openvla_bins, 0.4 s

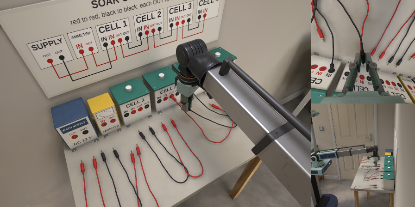R 118 10 725, 5 70 72, -66 56 -50, 11. Base. Camera 629, -6 -70 -72

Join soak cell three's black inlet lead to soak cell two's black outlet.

126 103 160 130 163 164 0 128 128 128
